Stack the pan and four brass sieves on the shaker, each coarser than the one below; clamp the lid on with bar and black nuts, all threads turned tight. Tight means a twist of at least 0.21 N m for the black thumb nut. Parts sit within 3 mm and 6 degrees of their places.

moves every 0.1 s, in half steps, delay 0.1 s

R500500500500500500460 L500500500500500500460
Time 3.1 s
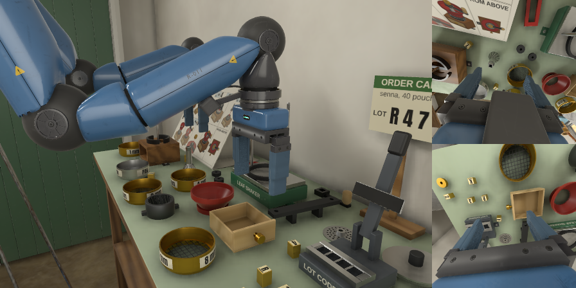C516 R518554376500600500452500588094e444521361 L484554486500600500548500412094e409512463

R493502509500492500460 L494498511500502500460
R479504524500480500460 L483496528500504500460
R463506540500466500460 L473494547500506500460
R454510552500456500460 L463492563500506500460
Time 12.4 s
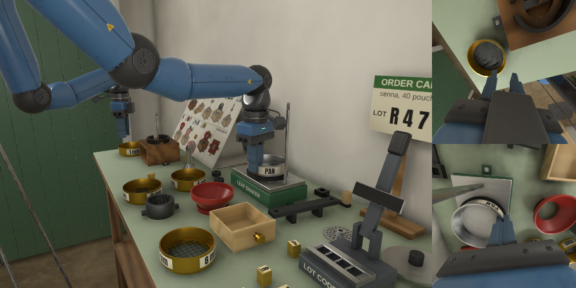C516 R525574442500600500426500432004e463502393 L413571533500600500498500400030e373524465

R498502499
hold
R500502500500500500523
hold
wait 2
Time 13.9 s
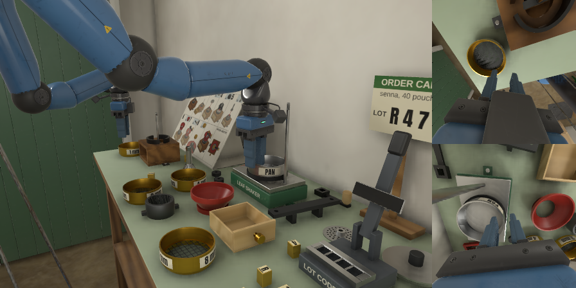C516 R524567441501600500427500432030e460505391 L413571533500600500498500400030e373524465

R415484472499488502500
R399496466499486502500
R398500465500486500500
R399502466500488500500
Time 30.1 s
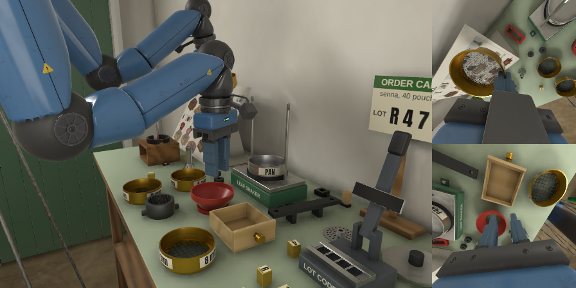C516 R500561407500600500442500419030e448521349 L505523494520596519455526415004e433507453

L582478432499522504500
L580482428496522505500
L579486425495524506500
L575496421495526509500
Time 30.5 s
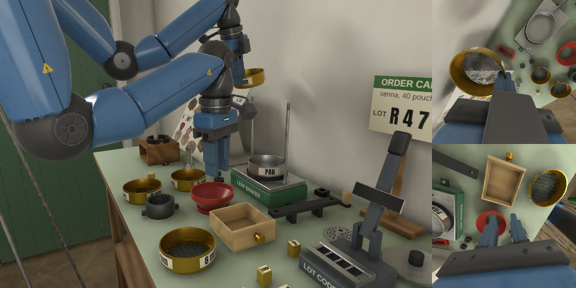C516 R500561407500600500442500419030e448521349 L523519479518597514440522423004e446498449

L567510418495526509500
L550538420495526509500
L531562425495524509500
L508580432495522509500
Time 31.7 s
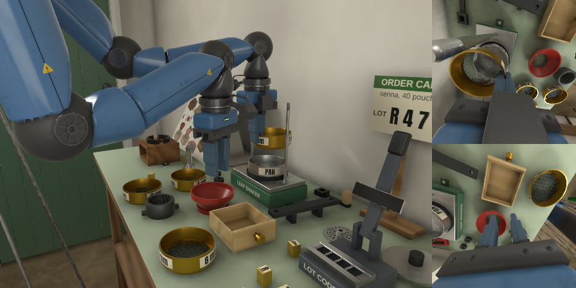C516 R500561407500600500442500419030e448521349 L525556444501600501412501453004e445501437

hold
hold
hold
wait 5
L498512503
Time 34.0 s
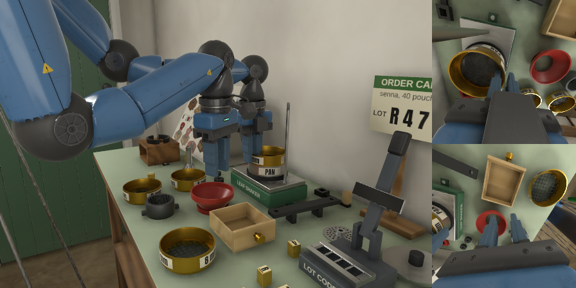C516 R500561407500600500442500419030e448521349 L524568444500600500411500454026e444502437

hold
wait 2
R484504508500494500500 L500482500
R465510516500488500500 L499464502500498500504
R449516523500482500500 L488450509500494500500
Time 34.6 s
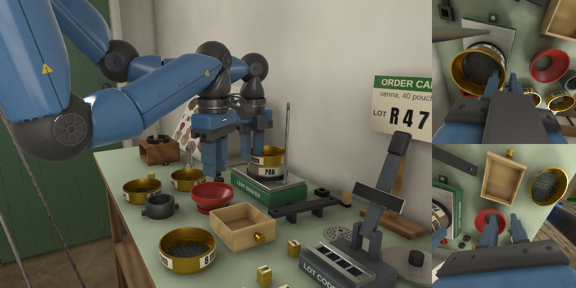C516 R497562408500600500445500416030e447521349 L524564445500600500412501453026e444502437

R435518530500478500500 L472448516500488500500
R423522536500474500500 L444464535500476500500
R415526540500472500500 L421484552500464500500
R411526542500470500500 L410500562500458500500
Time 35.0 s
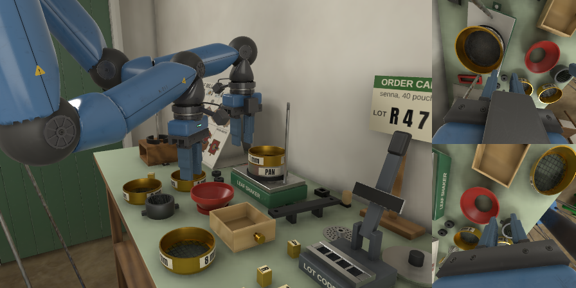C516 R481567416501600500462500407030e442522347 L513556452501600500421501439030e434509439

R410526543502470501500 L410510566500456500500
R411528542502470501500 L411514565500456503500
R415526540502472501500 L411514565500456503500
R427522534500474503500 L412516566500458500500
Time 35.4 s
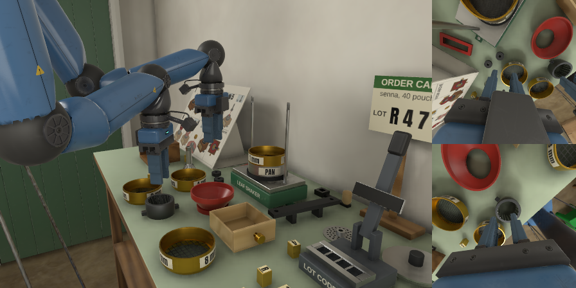C516 R461573425501600500484500401030e440522348 L493558466500600500446501416030e418516442

R439518529500478503500 L414516564500458500500
R453514524500484500500 L414514564500458503500
R466508517500490500500 L416514564500458503500
R481504508502494501500 L424514557500462500500
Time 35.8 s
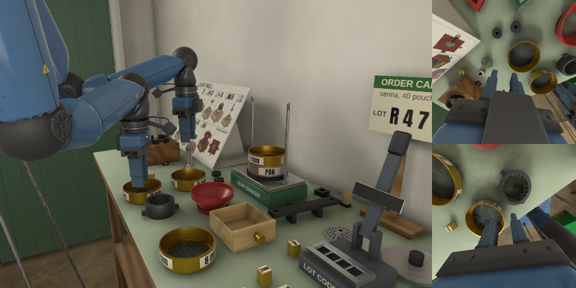C516 R451576430500600500497500400030e439522351 L474562480500600500475500403030e406520443

L433512549500468500500
L446510539502474501500
L462506529502482501500
L480504515502490501500
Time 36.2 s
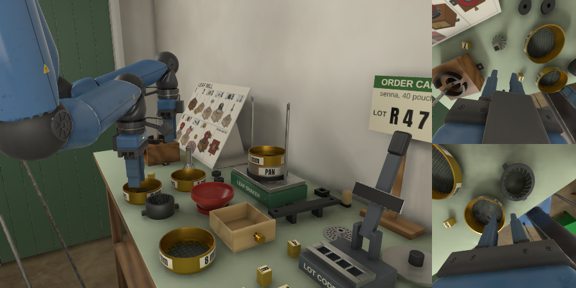C516 R450576430500600500498500400030e438522351 L463564489500600500494500400030e400521442

hold
hold
hold
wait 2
R501498498
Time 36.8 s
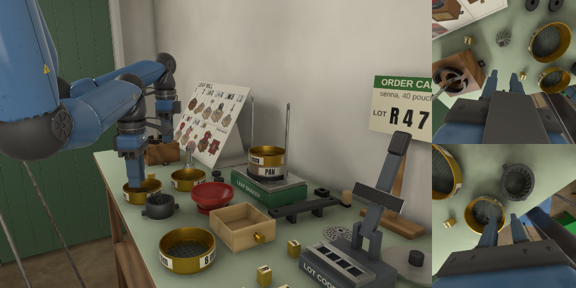C516 R450576430500600500498500400030e438522351 L461564490500600501497501400030e399521442

L500498500
hold
hold
hold
R497514500
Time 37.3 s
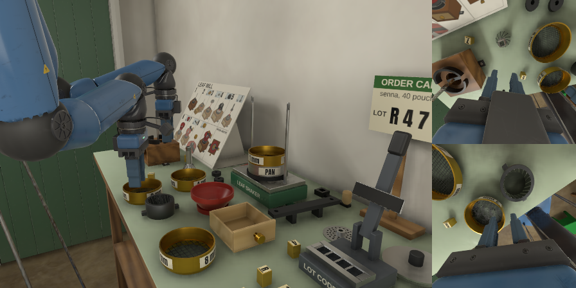C516 R450576430500600500498500400030e438522351 L461564490500600501497501400030e399521442

R496530499
R497538498
R498540499
R498534499
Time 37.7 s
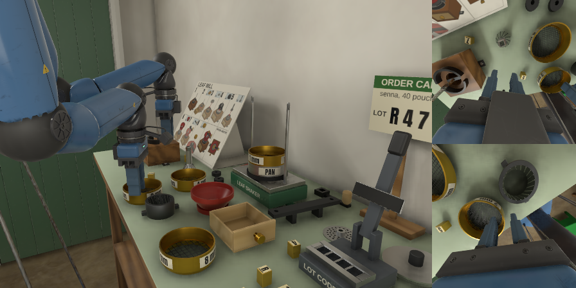C516 R449584430500600500498500400030e438522351 L461564490500600501497501400030e399521442

R500524500
R500512500
hold
hold
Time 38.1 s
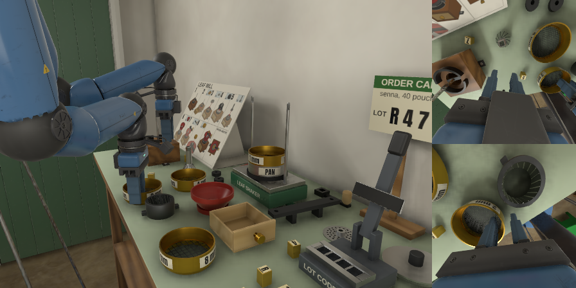C516 R449587430500600500498500400030e438522351 L461564490500600501497501400030e399521442

R498500499500500500470
hold
hold
hold
hold
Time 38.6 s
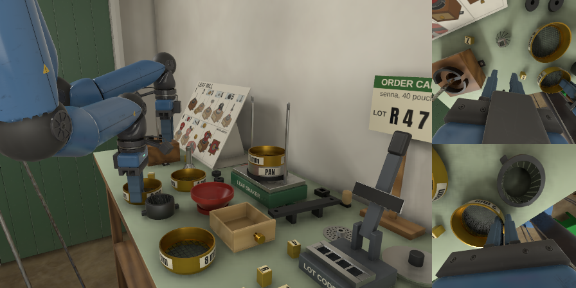C516 R449588430500600500498500400004e438522351 L461564490500600501497501400030e399521442

hold
hold
hold
R502482501
R502462501
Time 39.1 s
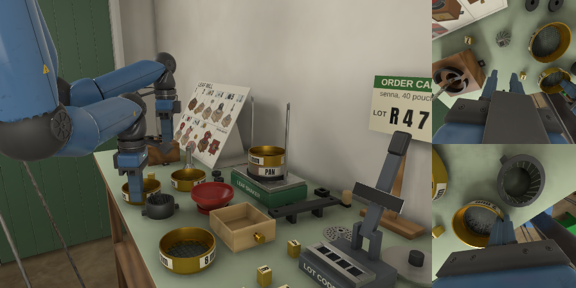C516 R449586430500600500498500400004e438522351 L461564490500600501497501400030e399521442

R504444501500502500500
R513432500500504500500
R540430504498514499500
R571436507498524499500
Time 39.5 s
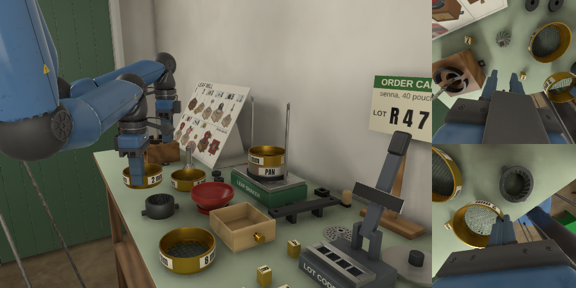C516 R453573430500600500493500400004e439521352 L461564490500600501497501400030e399521442

R589446509498528499500
R598452508498532499500
R601456508500532500500
R601458508500532500500
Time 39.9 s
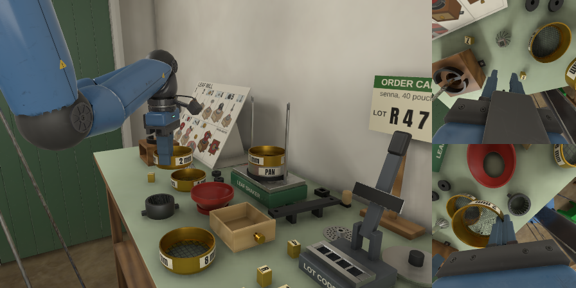C516 R474562432500600499470499405004e446519360 L461564490500600501497501400030e399521442

R602458506500534497500
R602460506500534497500
R603464508501532498500
R603470508501532498500
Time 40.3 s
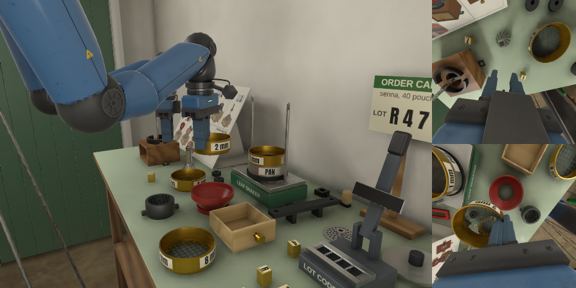C516 R494554433500600499449499414004e453516366 L461564490500600501497501400030e399521442

R603478512501530498500
R598486518501528498500
R585492524501522498500
R567496528501516498500
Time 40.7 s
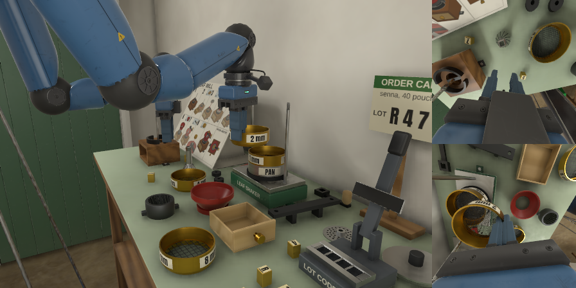C516 R518550437500600499430499428004e469507377 L461564490500600501497501400030e399521442

R549496526501512498500
R532496520503506500500
R515498510
R503498502501500498500
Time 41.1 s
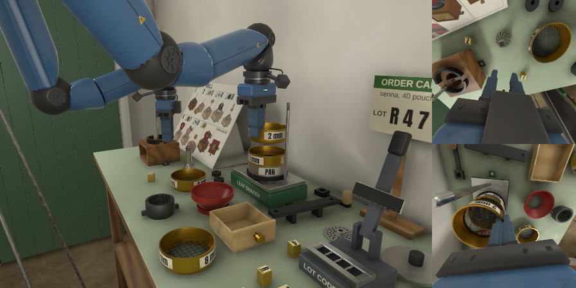C516 R526550442500600500426500432004e475501381 L461564490500600501497501400030e399521442

hold
hold
hold
hold
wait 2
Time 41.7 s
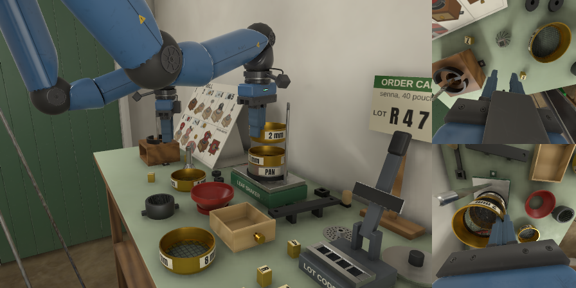C516 R526550442500600500426500432004e474501381 L461564490500600501497501400030e399521442

hold
R498514499
R497528500
R497534500
R500534500
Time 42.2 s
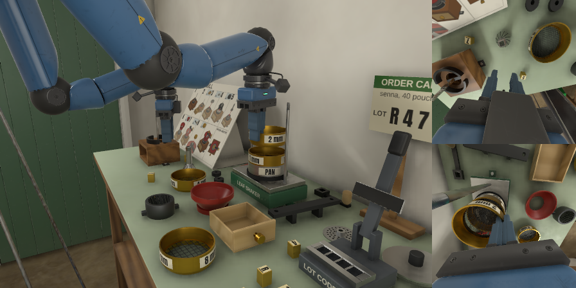C516 R526554442500600500426500432004e474502381 L461564490500600501497501400030e399521442

R500530500
R500522500
R498512499
hold
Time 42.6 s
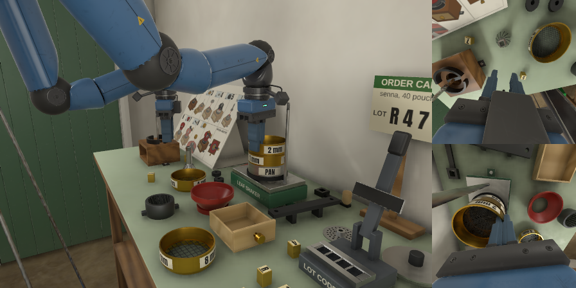C516 R526560442500600500426500432004e474502381 L461564490500600501497501400030e399521442

hold
hold
R500502500500500500522
hold
hold
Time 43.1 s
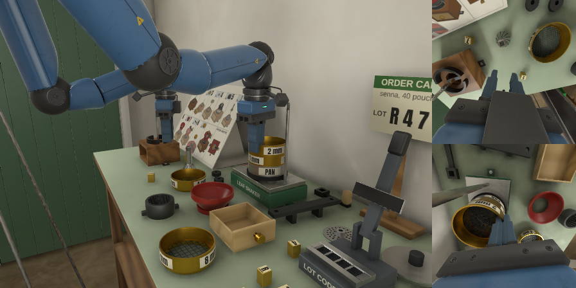C516 R526560442500600500426500432006e474502381 L461564490500600501497501400030e399521442

hold
hold
hold
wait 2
R500484500 L508504483500494500500
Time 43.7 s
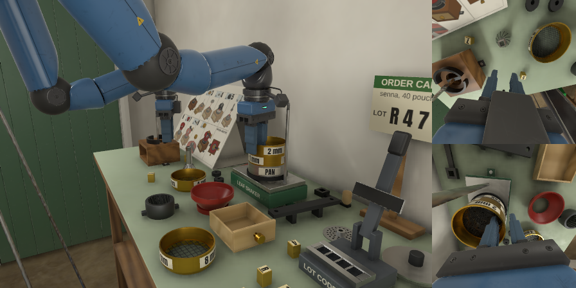C516 R526560442500600500426500432026e474502381 L461564490500600501497501400030e399521442

R498468499500502500504 L520510465500486500500
R495454493500506500500 L530516450500480500500
R486450482500512500500 L537520437500476500500
R467466458500528500500 L544522425498472499500
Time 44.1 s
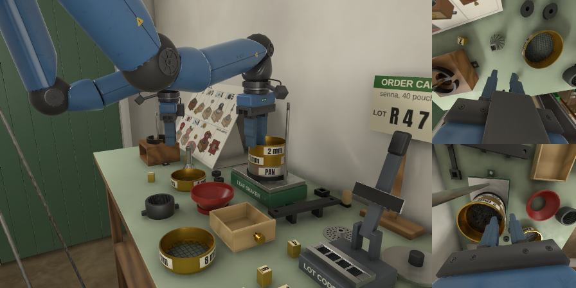C516 R525553441500600500424501435028e473503379 L466567482500600501508501400030e400521440

R447492438500544500500 L548524416498468499500
R437514428500552500500 L550524414500468500500
R437528425499556502500 L549524419500468500500
R440536425500558503500 L544522428498472499500
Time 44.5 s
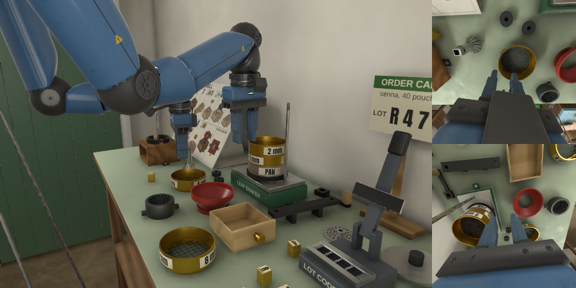C516 R514552428501600501407501463030e461514366 L477572464499600501531501405030e403521437

R440540427500556503500 L537518440498476499500
R439542429499556502500 L529514454498482499500
R440542430500556500500 L520510468500488500500
R442542429500556500500 L509504482500494500500
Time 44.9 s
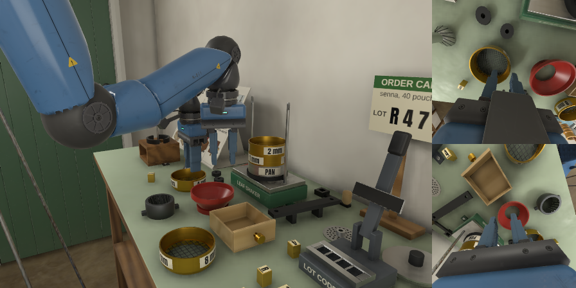C516 R501561412500600501400500505030e448521350 L485576452499600500546501411030e407520436

R440540427499556502500 L502500494
R440540430499556502500
R444540433500554500500
R450534440500548500500
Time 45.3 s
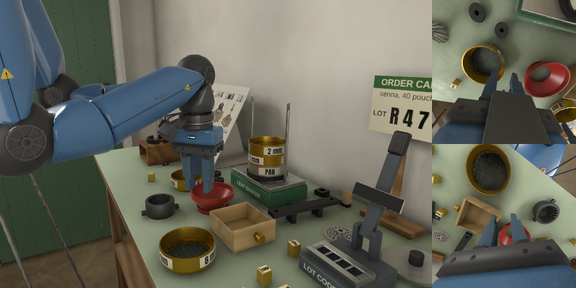C516 R488570396500600500411500546030e434523334 L485577450499600500548501412030e407520436

R457528448499542502500
R467522458499532502500
R475518470500524500500
R487510484500514500500
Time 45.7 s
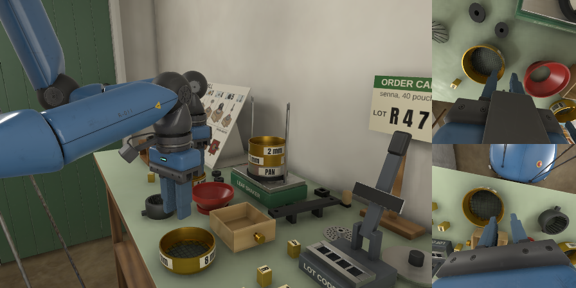C516 R480575386500600500427500568030e427522326 L485577450499600500548501412030e407520436

hold
hold
R500500500 L499514502
L499530502
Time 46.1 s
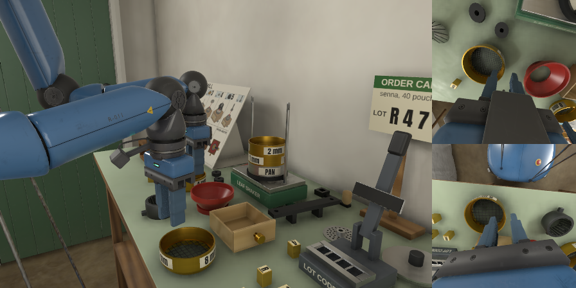C516 R478576384500600500431500573030e425521324 L486577450500600500548501412030e407520436

L499538502
L500540500
L500534500
L500524500
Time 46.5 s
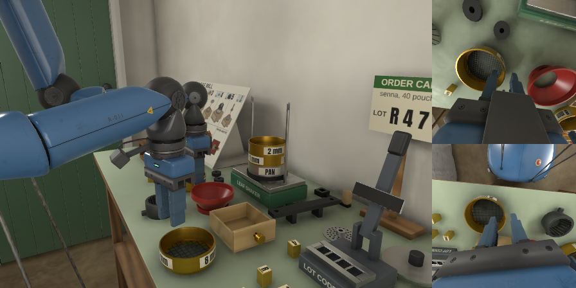C516 R478577384500600500431500572030e425521324 L485585451499600500548501412030e407520436

hold
L500502500
L500500500500500500470
hold
hold
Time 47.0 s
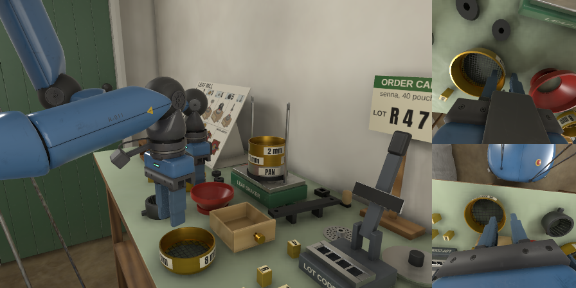C516 R478577384500600500431500572030e425521324 L485588451499600500548501412030e408520436

hold
hold
hold
hold
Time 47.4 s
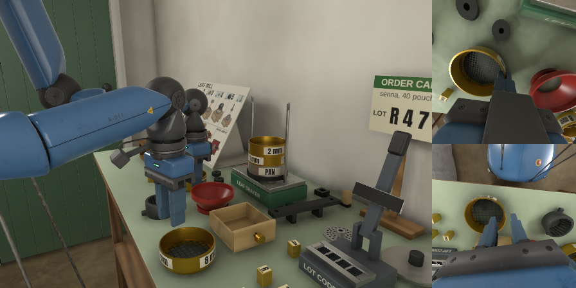C516 R478577384500600500431500572030e425521324 L485588451499600500548501412004e408520436

hold
L500482500
L500464500
L501448498
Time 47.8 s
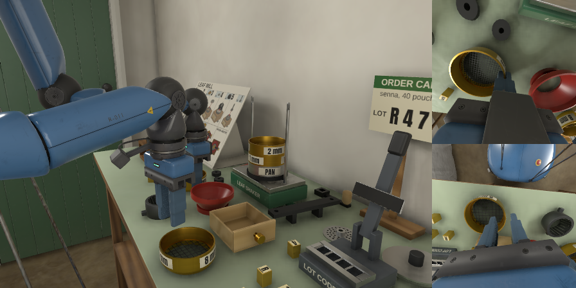C516 R478577384500600500431500572030e425521324 L485585451499600500548500412004e407520436

L502434497500504500500
L517422488501522498500
L532420479502540497500
L539422473504548498500
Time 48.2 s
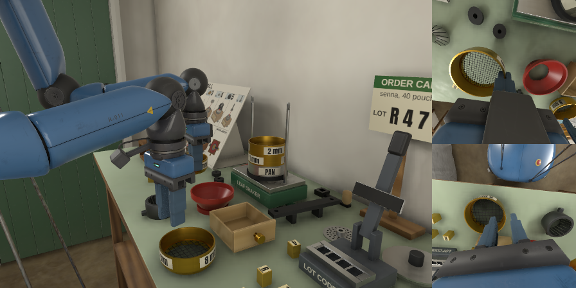C516 R478576384500600500431500572030e425521324 L488570449501600501537500407004e410520435

L542428472504550498500
L544432471505552497500
L544436471505552497500
L547442473504552498500
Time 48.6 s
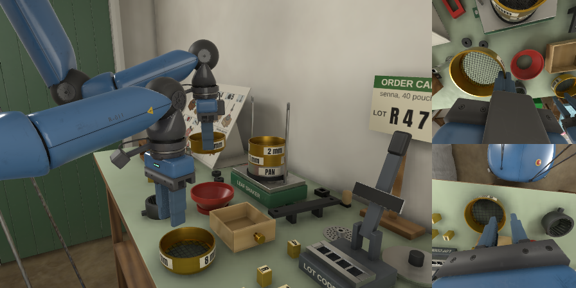C516 R478577384500600500431500572030e425521324 L497555443504600504500504400004e419517434

L548448474504552498500
L551462477502550501500
L557474479499550502500
L560484489498550503500
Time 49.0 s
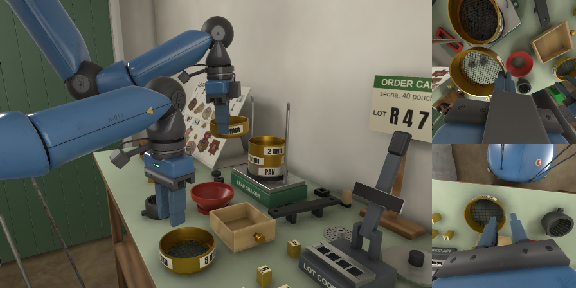C516 R478576384500600500431500572030e425521324 L508545437505600503461505408004e431511433

L560492499498548506500
L556494513498540506500
L549494526499532504500
L537496527500522503500
